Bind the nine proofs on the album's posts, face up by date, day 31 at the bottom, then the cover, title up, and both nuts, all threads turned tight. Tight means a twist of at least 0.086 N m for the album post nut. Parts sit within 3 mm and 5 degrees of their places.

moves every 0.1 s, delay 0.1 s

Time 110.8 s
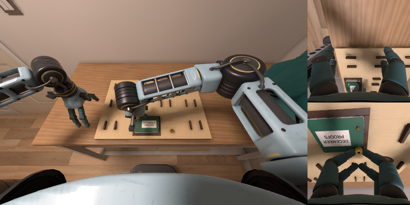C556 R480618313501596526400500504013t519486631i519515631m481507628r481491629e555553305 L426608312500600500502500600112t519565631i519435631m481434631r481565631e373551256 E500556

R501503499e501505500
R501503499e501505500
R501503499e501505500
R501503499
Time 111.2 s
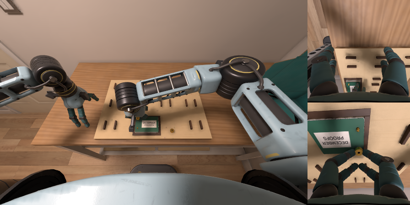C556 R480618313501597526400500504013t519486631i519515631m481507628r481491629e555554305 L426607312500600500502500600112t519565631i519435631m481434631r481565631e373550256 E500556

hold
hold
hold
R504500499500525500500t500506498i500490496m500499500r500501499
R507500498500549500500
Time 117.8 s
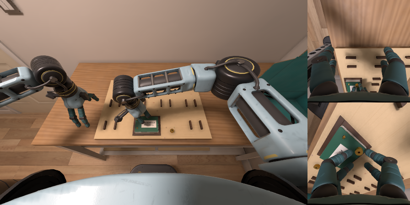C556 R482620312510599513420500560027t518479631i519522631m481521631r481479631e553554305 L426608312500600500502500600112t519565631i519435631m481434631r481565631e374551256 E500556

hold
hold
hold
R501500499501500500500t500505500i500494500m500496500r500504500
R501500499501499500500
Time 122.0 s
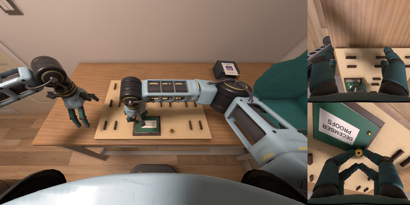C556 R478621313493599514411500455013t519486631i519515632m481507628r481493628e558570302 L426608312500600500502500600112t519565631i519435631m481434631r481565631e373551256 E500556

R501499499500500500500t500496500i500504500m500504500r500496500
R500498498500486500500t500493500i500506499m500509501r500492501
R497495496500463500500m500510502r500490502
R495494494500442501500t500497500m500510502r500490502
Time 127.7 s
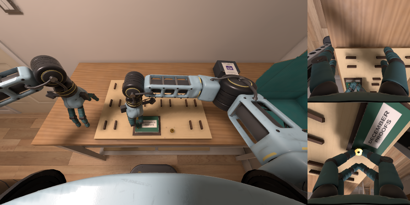C556 R475620308485599497518499402011t518486630i519513631m481506627r481495627e560568303 L426608312500600500502500600112t519565631i519435631m481434631r481565631e374550256 E500556

R504499510501576500500
R506499509501576500500m500487493
R508500507501576500500
R510500505500572500500i499477489
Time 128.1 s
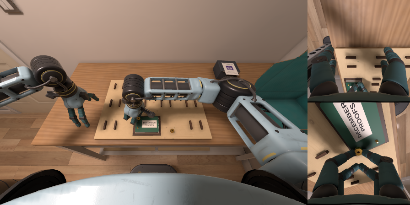C556 R476620312488599510435500424011t518486630i519513631m481506627r481495627e559570302 L426608311500600500502500600112t519565631i519435631m481434631r481565631e374550256 E500556

R508500502500551500500
R506499500501528500500t501514494i499478489m500488494r500512494
Ri499478489m500489494r500511494
Ri499478489
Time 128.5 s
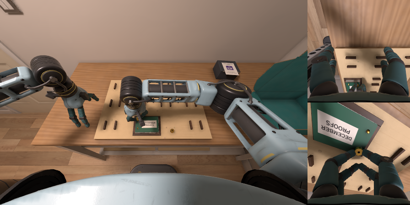C556 R478620313493599514408500461011t518487630i519514631m481506627r481495627e558571302 L426608311500600500502500600112t519565631i519435631m481434631r481565631e374550256 E500556

Rt500513495i499478490r500511495
Ri499478490m500490495
Rt500506498i499489496m500495498r500505498
R502500498500500500500t501500500i500500499m500500499r500500499
Rt500498500i500502500m500502500r500498500
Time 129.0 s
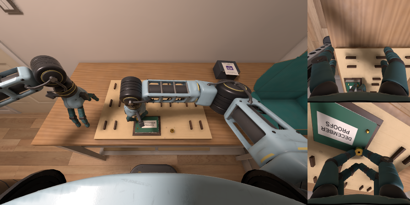C556 R478620313494599515408500461013t518486630i519515631m481506628r481494628e558571302 L426608311500600500502500600112t519565631i519435631m481434631r481565631e374550256 E500556

R502499498500499500500t500496500i500504500m500504500r500496500
R500498497500485500500t500493500i500506500m500509501r500491501
R496495496500463500500t500493500i500506499m500510502r500489502
R494494494500442500500t500496500i500503499m500510502r500490502
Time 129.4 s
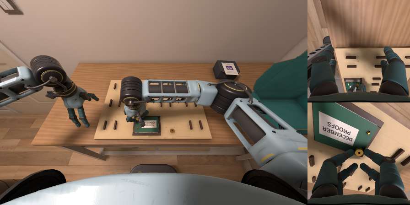C556 R477620312492599513415500448025t519480631i519521631m481514629r481487629e558571302 L426608312500600500502500600112t519565631i519435631m481434631r481565631e373550256 E500556

R494496492500430500500i500501500m500507502r500493502
R496498490500426500500
R498499489500425500500m500503501r500497501
R500499489500425500500m500502501
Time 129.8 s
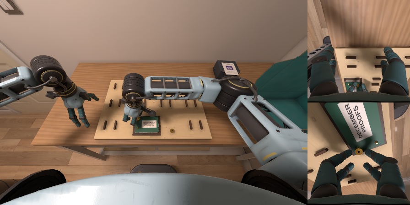C556 R475619309485599503480500402027t519478631i519522631m481520630r481480630e560568303 L426608312500600500502500600112t519565631i519435631m481434631r481565631e373550256 E500556

R502499489500425500500
R504500489500425500500
R506499490500425501500
R508499491500424501500
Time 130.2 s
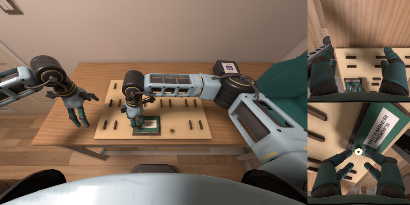C556 R476619306488599490562500422027t519478631i519522631m481521631r481479631e559566303 L426608312500600500502500600112t519565631i519435631m481434631r481565631e373550256 E500556

R509499493500424500500
R511500495500425500500
R511500498500425500500
R511499500500425500500
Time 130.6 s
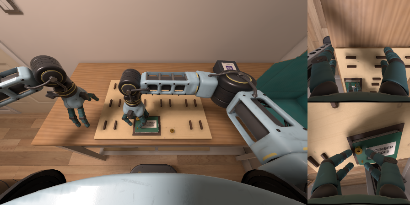C556 R479619304500599485600500498027t519478631i519522631m481522631r481479631e556563304 L426608312500600500502500600112t519565631i519435631m481434631r481565631e373550256 E500556

R511499502500425500500
R510499504500425500500
R509499506500425500500
R508500507500425500500
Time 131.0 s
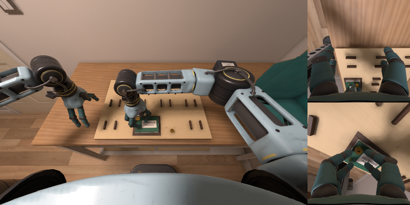C556 R483619305511599490566500575027t519478631i519522631m481522631r481479631e553560304 L426608312500600500502500600112t519565631i519435631m481434631r481565631e374550256 E500556

R506500508500425500500
R503500509500425500500
R501499510500425500500
R498500509500425500500
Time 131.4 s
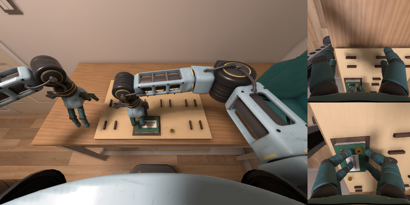C556 R484619309515599503484500599027t519478631i519522631m481522631r481479631e552556304 L426608312500600500502500600112t519565631i519435631m481434631r481565631e373550256 E500556

R497503509500425499500
R496504506500438500500
R497503503500461500500
hold
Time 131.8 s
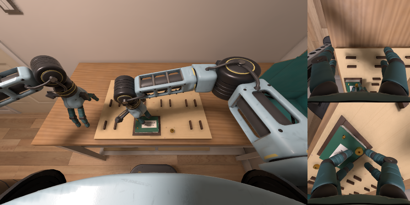C556 R483620312510599512422500563027t519478631i519522631m481522631r481479631e553554305 L426608312500600500502500600112t519565631i519435631m481434631r481565631e374550256 E500556

hold
hold
hold
R501499499500500500500t500509501i500495500m500495500r500504501
R501499499500499500500
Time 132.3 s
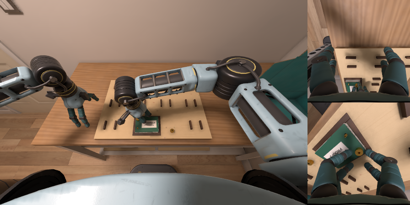C556 R482620312509599512420500559025t519480631i519521631m481521631r481479631e553554305 L426608312500600500502500600112t519565631i519435631m481434631r481565631e373550256 E500556

R501500499500500500500t500504500i500495500m500495500r500505500
Rt500503500i500494500m500495500r500506500
R501500499500502500500t500503499i500498499m500499499r500502499
R502500499500506500500t500510497i500488496m500489496r500512496
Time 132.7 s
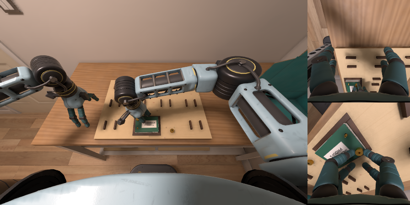C556 R482620312509599512420500560015t519485632i519517632m481515631r481485631e553554305 L426608312500600500502500600112t519565631i519435631m481434631r481565631e373550256 E500556

R504500497500525500500t500516493i500479490m500480491r500520490
R505500495501547500500t500518492i500475488m500478489r500522489e496509499
R505500492501565500500t500515493i500478489m500487493r500513493
R505500490500572500500t500514494i500479491m500490495r500510495
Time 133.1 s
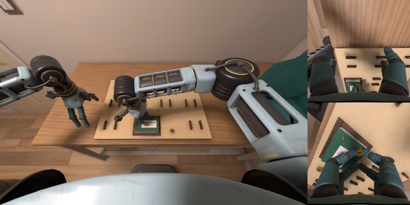C556 R483620311514599508452500588011t518488631i519515631m481506627r481495627e552556305 L426608312500600500502500600112t519565631i519435631m481434631r481565631e373550256 E500556

R503499489500574500500t500513495i500481492m500492496r500509496
R501499489500575500500t500512496i500482493m500493497r500508497
R498499489500575500500i500483493r500507497
R496500490500575500500t500511496m500494498r500506498
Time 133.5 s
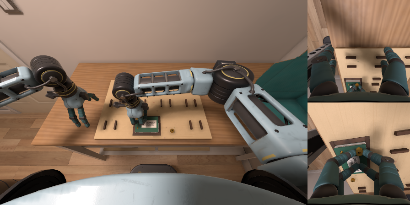C556 R484620307514599494536500593012t518488631i519516631m481506628r481494628e552560304 L426608312500600500502500600112t519565631i519435631m481434631r481565631e374550256 E500556

R495500492500575500500t500510496i500486494m500496498r500504498
R493500493500575500500t500508497i500488496m500498499r500502499
R492500495500575499500t500507498i500490497m500499500r500501500
R491499497500575499500i500491497m500501500r500499500
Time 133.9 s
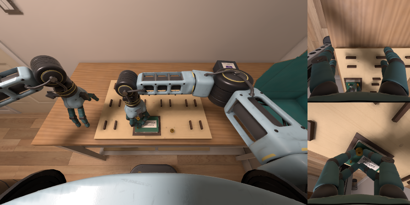C556 R481620304505599485594500533012t518487631i519516631m481507628r481494628e554563304 L426608312500600500502500600112t519565631i519435631m481434631r481565631e374550256 E500556

R491500499500575500500t500506497i500492497e510511498
R491500501501575500500t501505498i500493498m500502501r500498501e510510498
R492500503501576500500i500494498m500502501r500498501e510512497
R493499505500576500500t500507498i500491497m500499500r500501500e508509498
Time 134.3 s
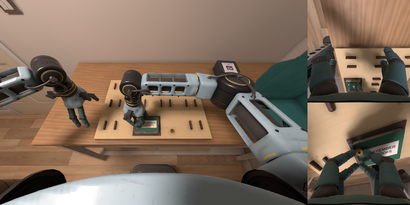C556 R477620305492599487586500449013t519487631i519516631m481509629r481492629e558566303 L426608311500600500502500600112t519565631i519435631m481434631r481565631e374550256 E500556

R495499507500575500500t500508497i500489496m500497499r500503499
R497500508500575500500
R499500509500575500500t500507497i500491497m500499499r500501499
R500500509500575501500t500506498i500492497m500501500
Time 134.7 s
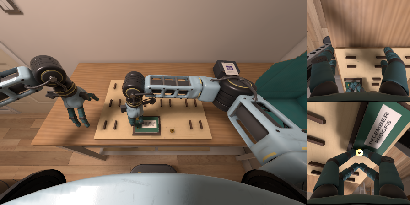C556 R475620308485599498516500401013t518487631i519516631m481507628r481493629e560568302 L426608311500600500502500600112t519565631i519435631m481434631r481565631e374550256 E500556

R503499509500575501500r500499500
R505499508500575500500i500491497
R507499507500576500500t500507497i500489496m500498499r500501499
R507499505501572500500r500502499
